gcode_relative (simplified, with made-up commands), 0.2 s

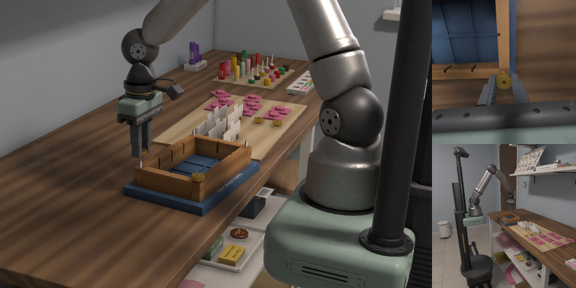R 482 -7 106, 0 0 -100, 3 100 0, 24. Base. Camera -169 1185 639, 35 -87 -36, -92 -38 4

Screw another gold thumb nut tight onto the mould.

G91 G1 X0.0 Y0.2 Z-2.2 A0.0 B0.0 C0.0 S0.0
